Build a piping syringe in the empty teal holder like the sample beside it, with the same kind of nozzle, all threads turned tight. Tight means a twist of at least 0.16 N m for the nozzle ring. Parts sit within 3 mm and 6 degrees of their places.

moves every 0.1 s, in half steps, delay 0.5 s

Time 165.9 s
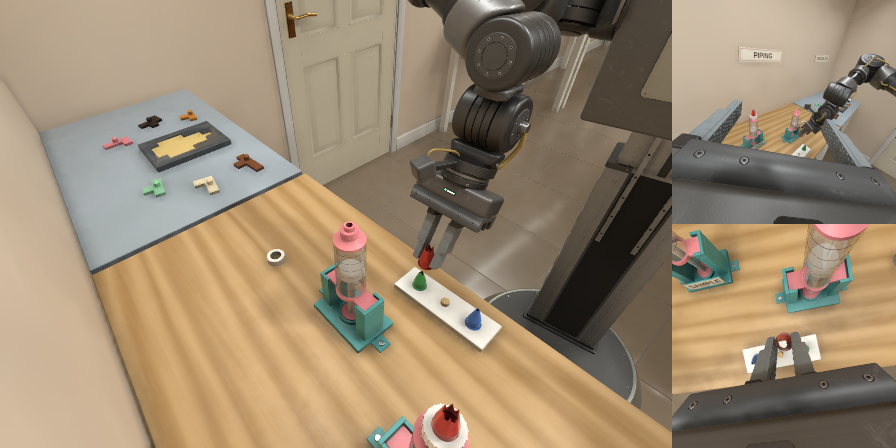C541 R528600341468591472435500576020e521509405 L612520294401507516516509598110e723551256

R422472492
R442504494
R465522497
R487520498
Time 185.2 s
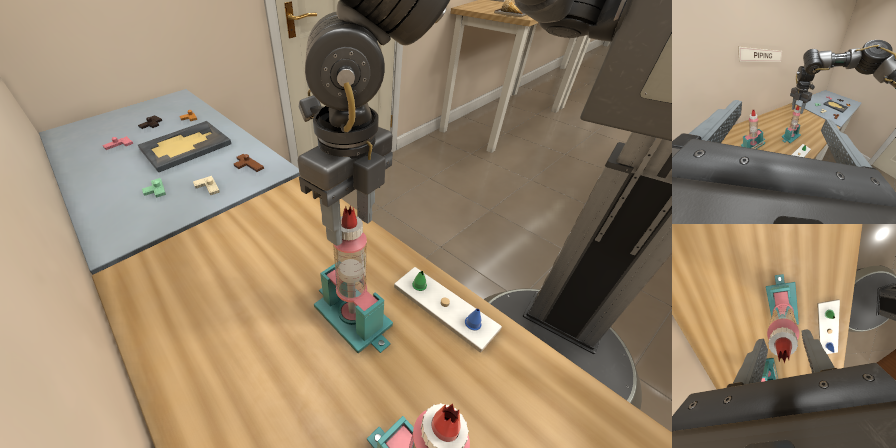C541 R501583340500600500564500577048e529499395 L612520294401507516516509598110e723551256

R500500500500372500500
R500500500500374500500e502498501
R502500501500374500500e499500502
R500500503500374500500e498502503
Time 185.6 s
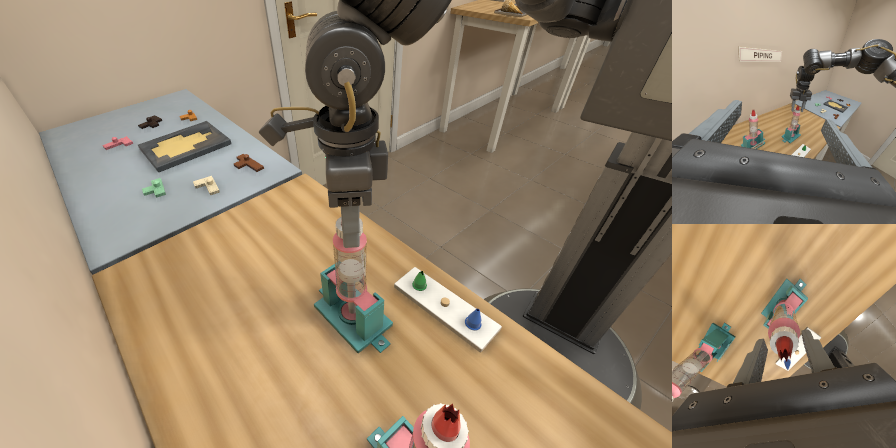C541 R501583339500600500488500599048e530499394 L612520294401507516516509598110e723551256

R500500500500374500500e499502502
R500500500500384500500
R500500500500424500500
hold
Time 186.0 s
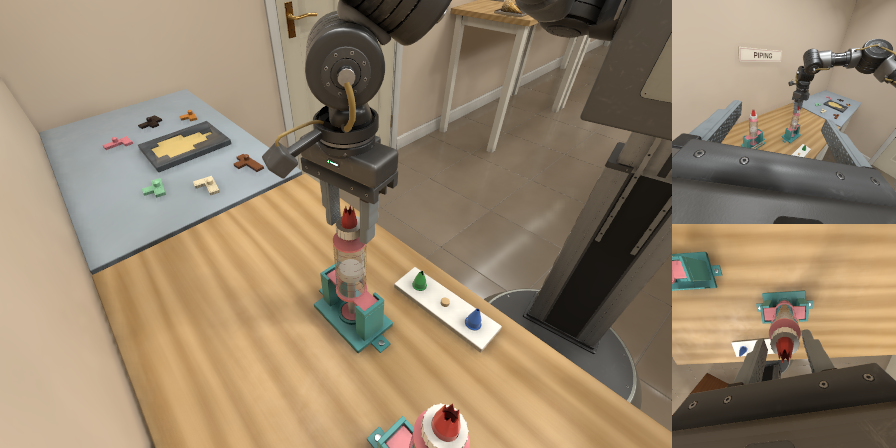C541 R501583339500600500419500558048e530499394 L612520294401507516516509598110e723551256

hold
R500500500500500500477
hold
hold
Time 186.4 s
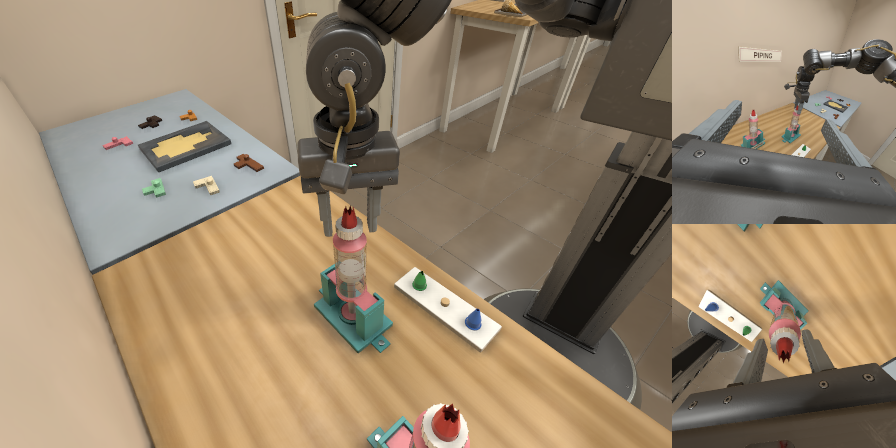C541 R501583340500600500401500484048e530499394 L612520294401507516516509598110e723551256

hold
R500500500500510500500
R500500500500550500500
R500500500500592500500
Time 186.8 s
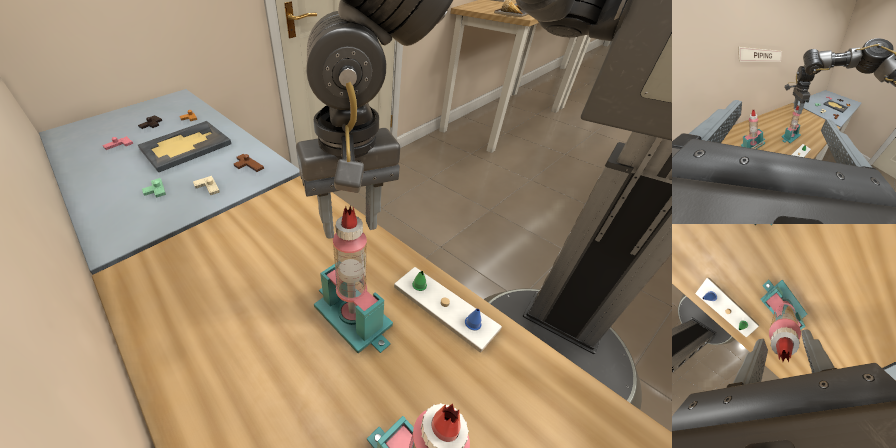C541 R501583340500600500403500477042e530498394 L612520294401507516516509598110e723551256

R500500500500620500500
R500500500500626500500
R502500501500628500500e493512502
R502500501500626500500e498502503
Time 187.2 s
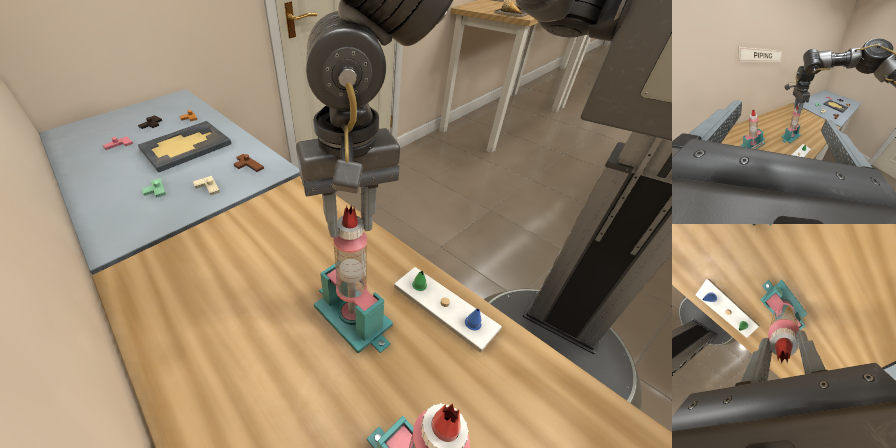C541 R501583340500600500402500481035e530498394 L612520294401507516516509598110e723551256

R502500501500626500500
R500500500500626500500e500502500
R500502500500628500500e503496500
R500500500500626500500
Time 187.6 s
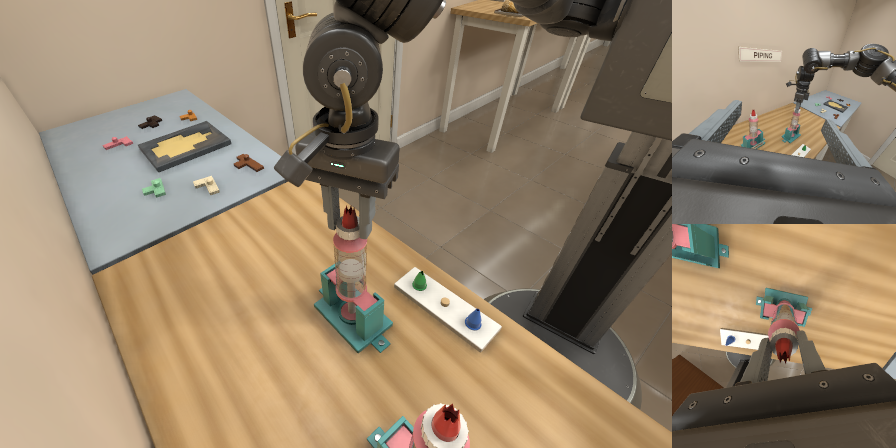C541 R501583339500600500416500554035e528502394 L612520294401507516516509598110e723551256

R502500501502626501500e501498498
R500502500502628501500e501500498
R502502501500626500500e501498496
R502502501500626500500e501502498
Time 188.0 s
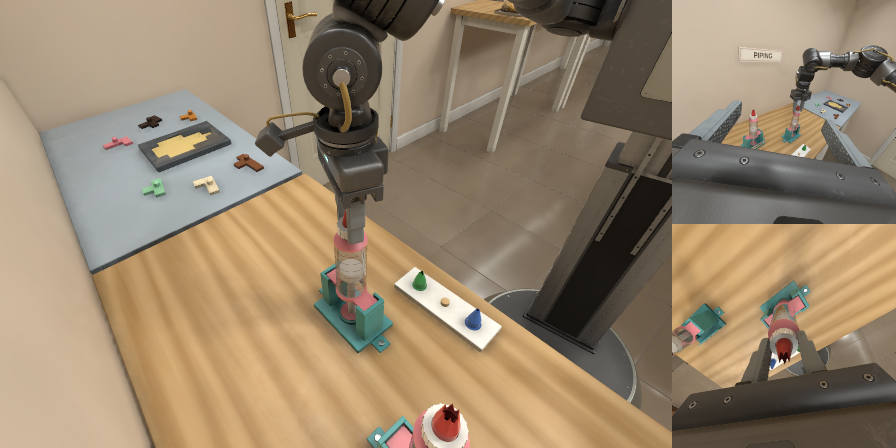C541 R501583339500600500482500598035e527504395 L612520294401507516516509598110e723551256

R502502501501626498500e503500500
R502502501501628498500e502500497
R500502500501628498500e502500497
R502502501501628498500
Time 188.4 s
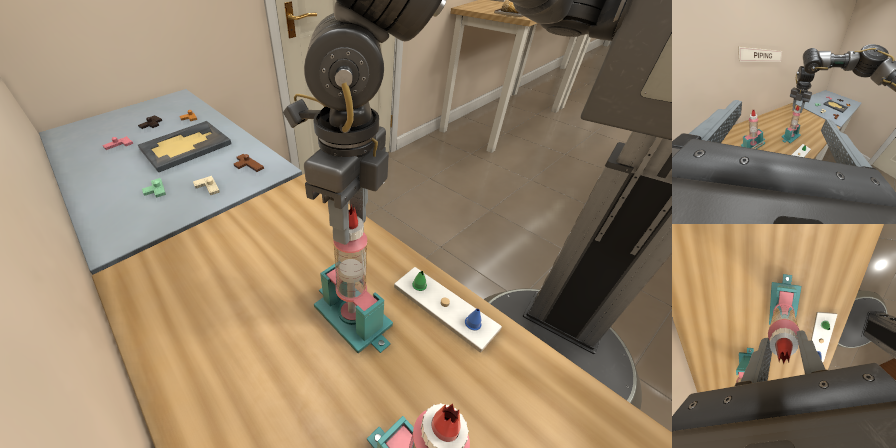C541 R501583339499600500560501580035e527503395 L612520294401507516516509598110e723551256

R502500501498626499500e498502499
R502500501498626499500e498500499
R502500501498626499500e500498497
R502500501500616500500
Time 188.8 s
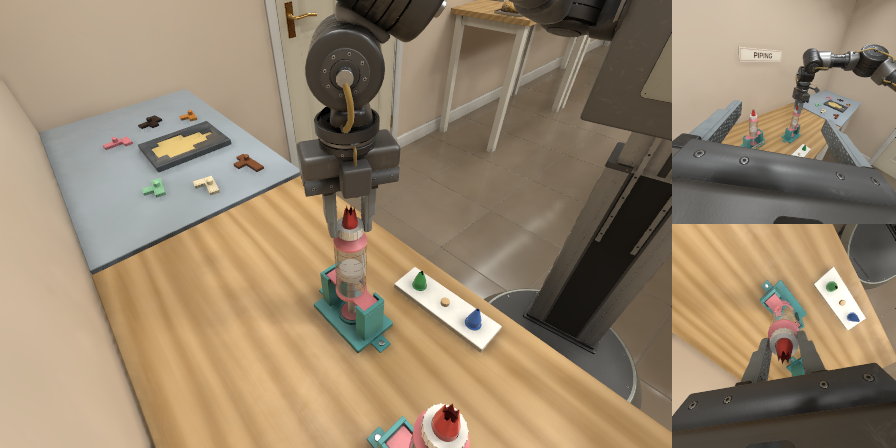C541 R501583339499600500600501510035e528503395 L612520294401507516516509598110e723551256

R500500500500576500500
R500500500501534498500
hold
hold
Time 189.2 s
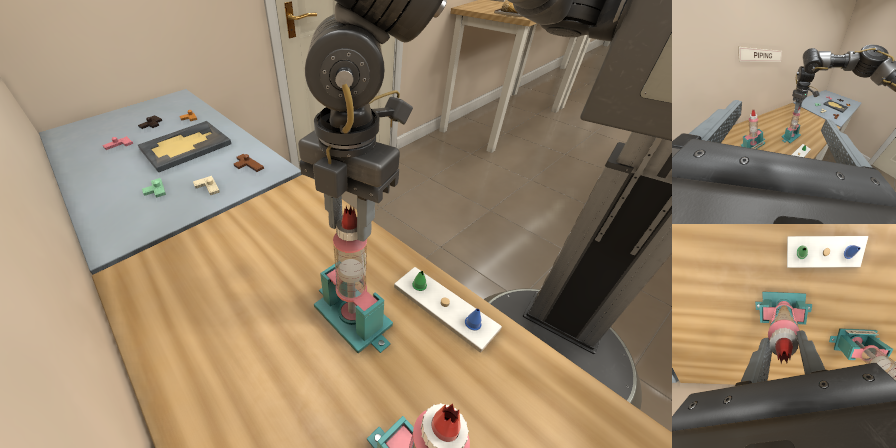C541 R501583340499600500575500434035e527503395 L612520294401507516516509598110e723551256

R502500501500500500513
hold
hold
hold
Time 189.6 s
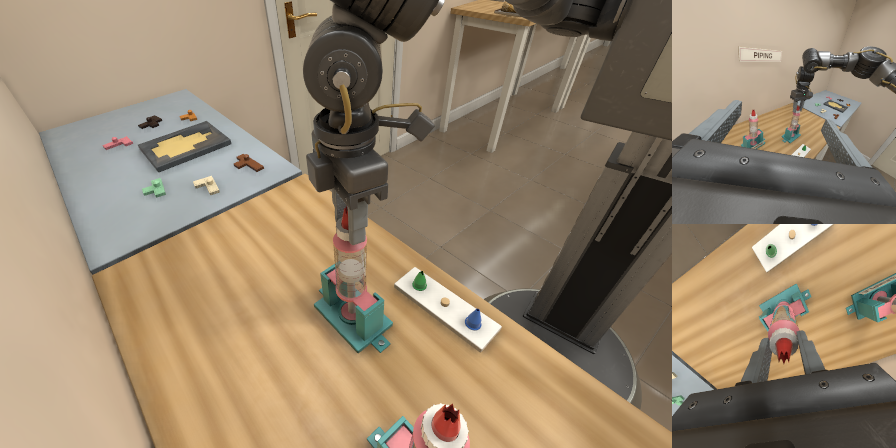C541 R501583339500600500539500408035e527505395 L612520294401507516516509598110e723551256

hold
R500500500500470500500
R500500500500426500500e508482499
R500500500500390500500
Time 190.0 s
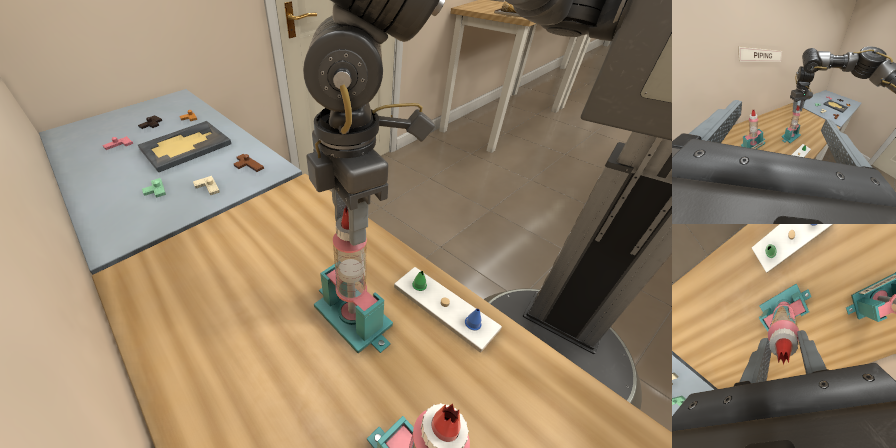C541 R501583340500600500539500408045e527505395 L612520294401507516516509598110e723551256

R502498501500378500500
R502498501500376500500
R500500500500374500500
R500500500500374500500e502496497
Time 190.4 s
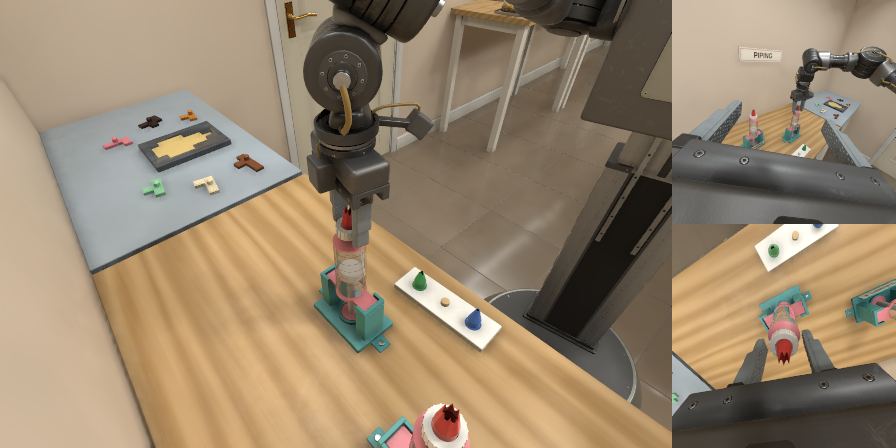C541 R501583340500600500549500413048e527505395 L612520294401507516516509598110e723551256

R500500500500374500500
R500500500500374500500e500500500
R500500500500374500500e500500500
R500500500500374500500e497506498
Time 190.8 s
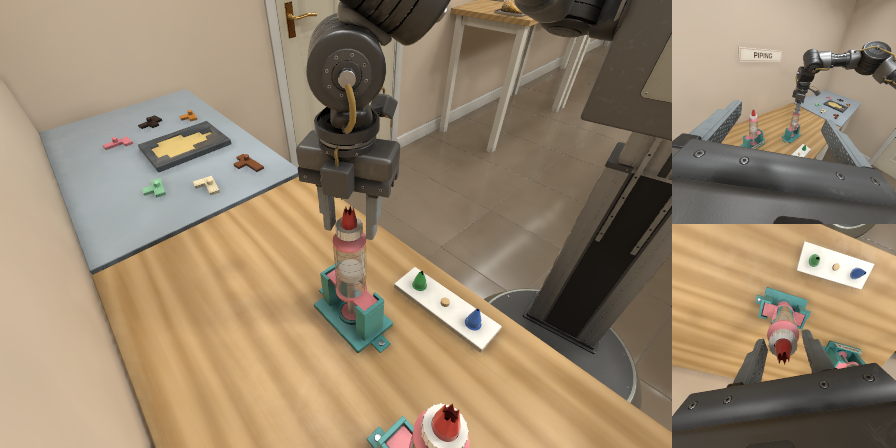C541 R501583340500600500596500474048e529500395 L612520294401507516516509598110e723551256

R499500502500374500500
R500500500500374500500e500500500
R500498500500374500500e500502500
R502500501500374500500e498504499
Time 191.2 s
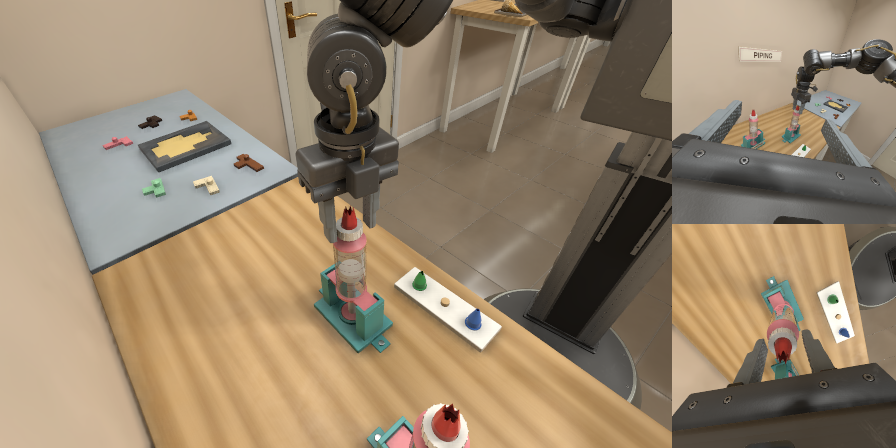C541 R501583339500600500585500553048e530499395 L612520294401507516516509598110e723551256

R500500500500374500500e500500500
R500500500500374500500e498502499
R500500500500374500500
R500500500500374500500e500500500
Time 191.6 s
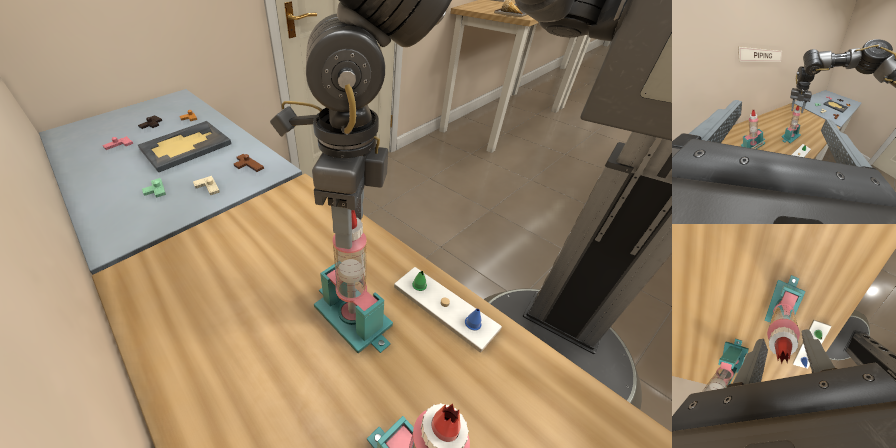C541 R501583339500600500519500598048e530499395 L612520294401507516516509598110e723551256

R500498500500374500500e499502502
R500500500500374500500
R500500500500372500500e502498501
R500500500500402500500
